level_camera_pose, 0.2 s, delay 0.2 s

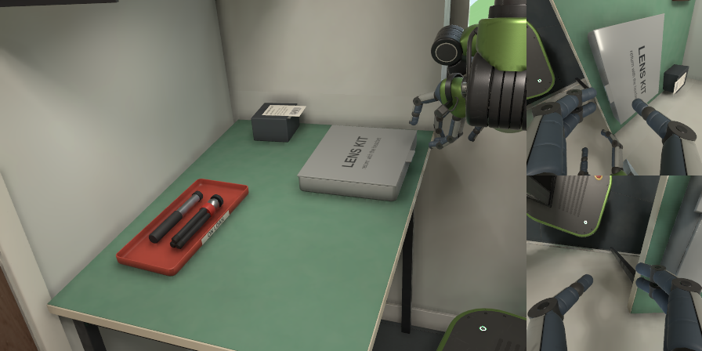R 430 617 1241, -17 99 2, -98 -17 14, 59, tips 0 -39 145, 12 38 146, -12 38 146. L 307 524 1086, -42 81 41, -58 -59 57, 50, tips 0 34 146, 12 -33 147, -12 -33 147. Base. Camera 668, -5 48 87, 99 11 0
R607654560483599502402483514059t500500500i500500500m500500500 L577631522458581541442441557050t500500500i500500500m500500500 B500500500

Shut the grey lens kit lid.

done
